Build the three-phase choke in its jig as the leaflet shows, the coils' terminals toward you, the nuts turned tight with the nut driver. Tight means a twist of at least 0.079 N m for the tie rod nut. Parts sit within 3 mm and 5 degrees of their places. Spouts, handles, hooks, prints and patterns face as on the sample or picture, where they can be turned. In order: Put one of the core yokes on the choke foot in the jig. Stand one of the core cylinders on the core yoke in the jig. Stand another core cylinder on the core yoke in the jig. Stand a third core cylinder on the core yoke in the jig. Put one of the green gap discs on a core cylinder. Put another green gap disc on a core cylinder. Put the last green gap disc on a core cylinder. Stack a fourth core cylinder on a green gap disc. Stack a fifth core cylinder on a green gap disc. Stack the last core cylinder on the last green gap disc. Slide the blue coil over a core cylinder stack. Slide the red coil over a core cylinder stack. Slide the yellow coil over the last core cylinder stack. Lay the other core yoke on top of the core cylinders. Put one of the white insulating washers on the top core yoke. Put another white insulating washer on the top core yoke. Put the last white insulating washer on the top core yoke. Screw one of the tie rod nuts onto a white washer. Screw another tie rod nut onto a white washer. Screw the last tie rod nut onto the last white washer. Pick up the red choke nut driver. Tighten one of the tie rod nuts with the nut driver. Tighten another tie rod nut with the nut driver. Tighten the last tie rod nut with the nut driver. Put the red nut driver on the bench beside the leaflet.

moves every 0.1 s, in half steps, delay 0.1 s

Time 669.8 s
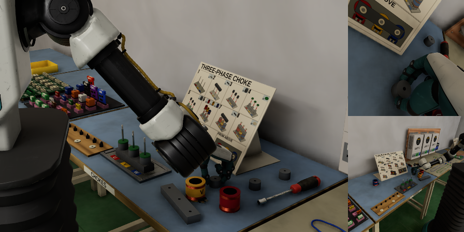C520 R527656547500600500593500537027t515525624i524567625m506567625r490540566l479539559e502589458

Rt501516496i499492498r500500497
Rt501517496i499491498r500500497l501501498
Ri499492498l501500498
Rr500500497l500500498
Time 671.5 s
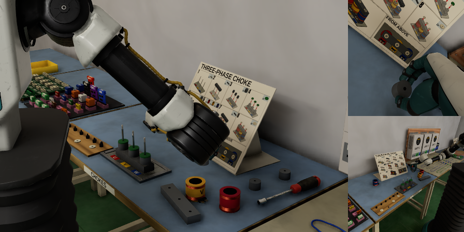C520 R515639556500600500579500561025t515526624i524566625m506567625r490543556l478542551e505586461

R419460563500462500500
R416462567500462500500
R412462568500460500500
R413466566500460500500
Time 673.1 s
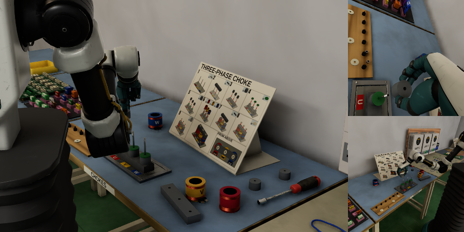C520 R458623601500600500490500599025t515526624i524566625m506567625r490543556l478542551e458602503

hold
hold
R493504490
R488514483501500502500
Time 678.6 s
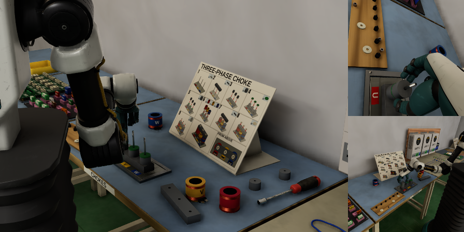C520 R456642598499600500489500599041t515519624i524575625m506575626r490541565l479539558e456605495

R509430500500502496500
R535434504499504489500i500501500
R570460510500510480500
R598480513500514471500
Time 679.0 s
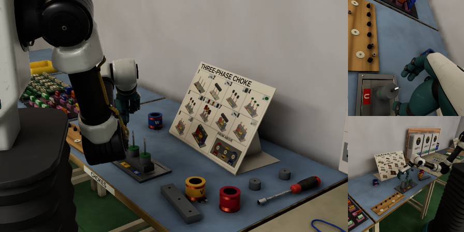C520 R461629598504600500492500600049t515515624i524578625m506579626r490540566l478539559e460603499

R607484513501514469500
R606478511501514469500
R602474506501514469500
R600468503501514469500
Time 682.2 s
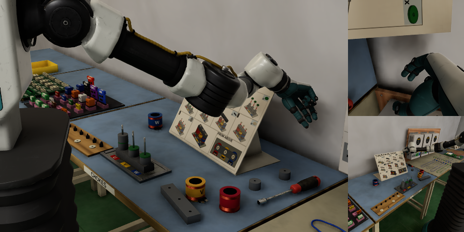C520 R594620561551580468550503586049t515515624i524579625m506579626r490540566l478539559e517569487

R469562490523504531500
R470556487523506531500
R470552487523508531500
R471546485522508529500
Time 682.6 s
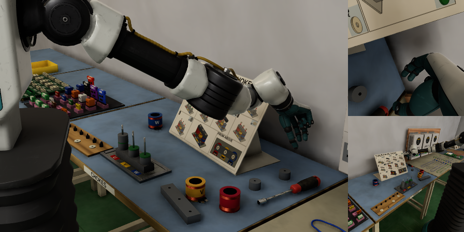C520 R588634560530593480552501585049t515515624i524579625m506579626r490540566l478539559e518569482

R471544485522510529500
R473536484521512528500
R475530485519514527500
R482518489513510518500
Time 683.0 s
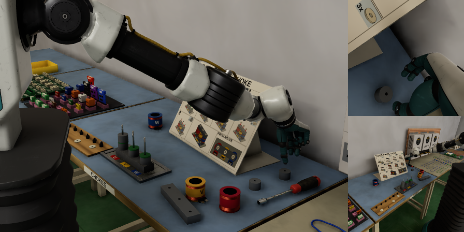C520 R582645558508599494558500581049t515515624i524579625m506579626r490540566l478539559e519569478

R489506494506504508500
hold
hold
R497494499
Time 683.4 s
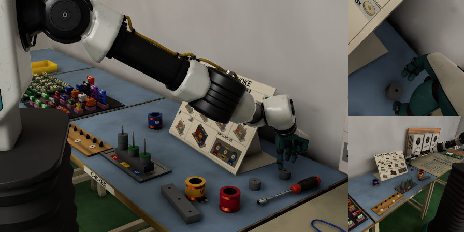C520 R580648556500600500562500578049t515515624i524579625m506579626r490540566l478539559e519569477

hold
hold
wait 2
R493494499
hold
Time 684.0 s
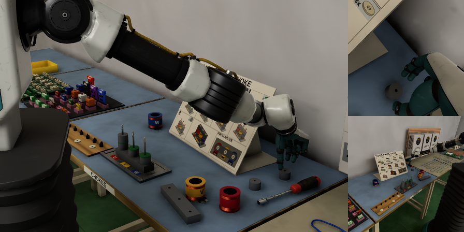C520 R580648556500600500562500579049t515515624i524579625m506579626r490540566l478539559e519569477

hold
R496494500
hold
R496496500
R497508499
R498522501
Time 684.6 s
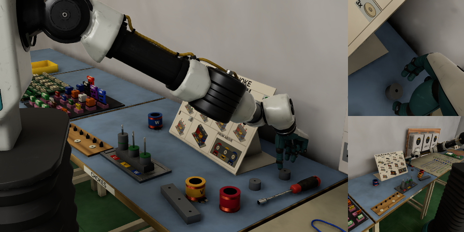C520 R580648557500600500562500579049t515515624i524579625m506579626r490540566l478539559e519569477

R498530501
R496528500
R495520498
R495512498
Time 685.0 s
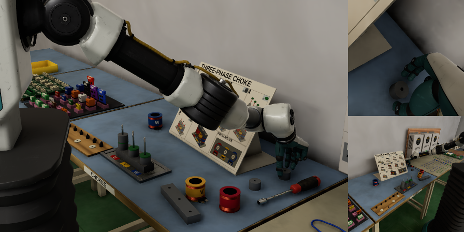C520 R580655557500600500562500579049t515515624i524579625m506579626r490540566l478539559e514575482

R496502500
R495498498
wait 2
Rt500505500i500495500m500495500
hold
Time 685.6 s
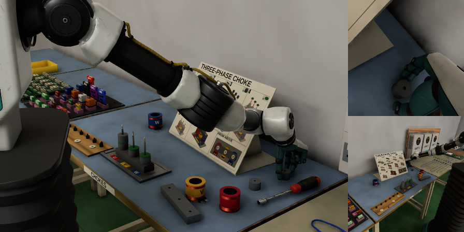C520 R580656557500600500562500579049t515515624i524579625m506579626r490540566l478539559e513576483

Rt500505500i500495500m500495500
Rt500504500i500495500m500495500
Rt500504500i500495500m500495500
Rt499504500i500495500m500495500
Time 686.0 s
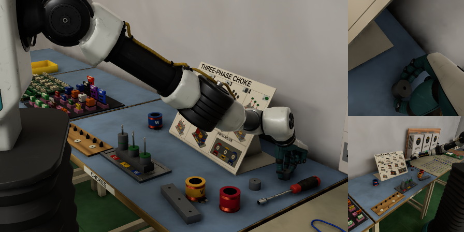C520 R580656557500600500562500579036t516521625i524571625m506572626r490540566l478539559e513576483

Rt499504500i500495500m500495500
Rt500505500i500494500m500494500
Rt500505500i499500500m500494500
Rt501506499i499498499m500498499
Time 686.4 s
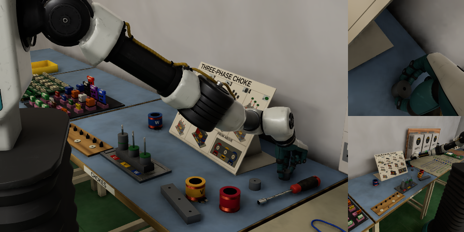C520 R580656557500600500562500579028t515524625i524566626m506567626r490540566l478539559e513575483

Rt501512497i499495498m500496497r500500498l501501498
Rt501516496i499492498m500494497r500500497
Rt501515496m500493497r500500497l501500497
Rt501516496i499491498m500491497r500500497l500500498
Rr500500497l500500498
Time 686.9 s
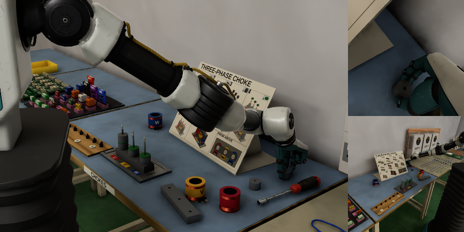C520 R580656557500600500562500579026t515526624i524567625m506567625r490540563l479539557e513576483

Ri499491498r500500497l500500498
Rt501517495r500500497l501501498
Rl500501498
Rt501518495r500501497l500501498
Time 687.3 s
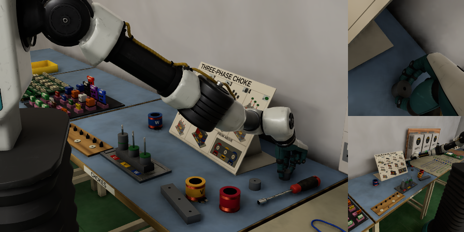C520 R580656557500600500562500579025t515526624i524566625m506566625r490540559l479540554e513576483

R496486500m500491497l500500498
R497468499
R501448502498498496500r500501499l500501499
R506432508498496490500
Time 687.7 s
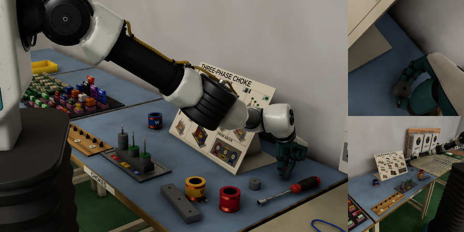C520 R580652557500600500562500579025t515526624i524566626m506567625r490541557l479541552e515574482

R515422519494492481500
R526418528488488475500r499502499
R534414535486486469500
R532410536486486465500
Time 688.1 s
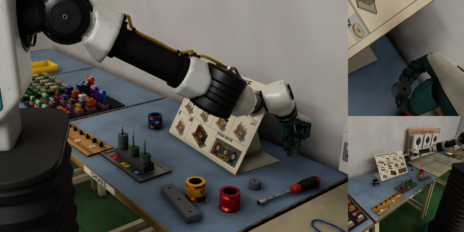C520 R587635562518598493555496583025t515526624i524566626m506567626r490543556l478542551e520567481

R531404534486488465500
R528402531488490464500
R514406535490492469500
R491414544495490474500
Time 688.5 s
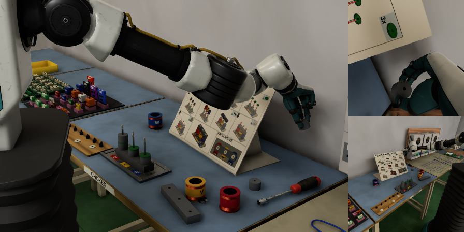C520 R594616570542590487547491588025t515526624i524566626m506567626r490543556l478542551e520564486

R476414553498490477500
R465416558501488478500
R458422557502490481500
R448432554504490485500
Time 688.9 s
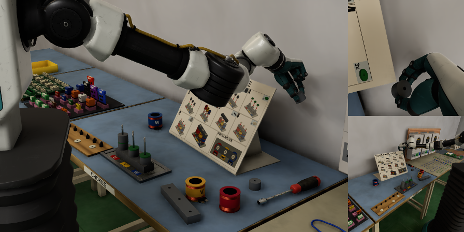C520 R588599582556582491538484591025t515526624i524566626m506567626r490543556l478542551e519564490

R439444554505490491500
R427458553505490498500
R422466551507492501500
R417470549508490503500
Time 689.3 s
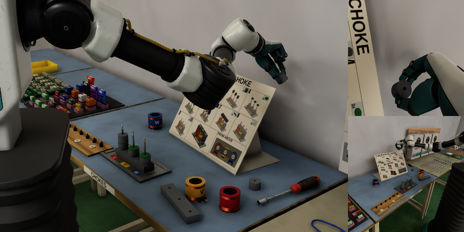C520 R575590593559581498531479593025t515526624i524566626m506567626r490543556l478542551e514569496

R412476544506490504500
R409484537503488503500
R409500528501488506500
R407522518498488510500
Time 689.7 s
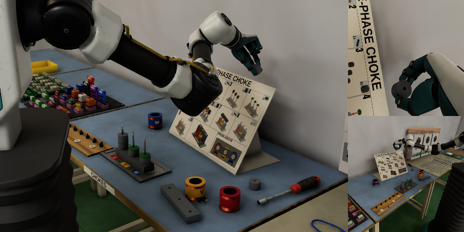C520 R559587601557582504525477594025t515526624i524566626m506567626r490543556l478542551e509573500

R407542509494486511500
R405552504493486514500
R404552497492486517500
R401552495493486519500
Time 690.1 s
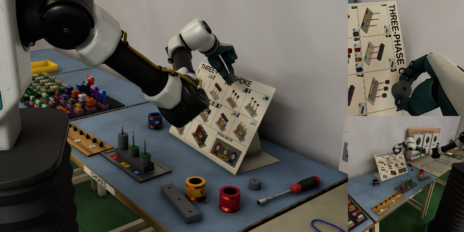C520 R536598604548588506517484597025t515526624i524566626m506567626r490543556l478542551e500582501

R399548491494486520500
R398546489494486520500
R399542485494486520500
R397540481494486520500
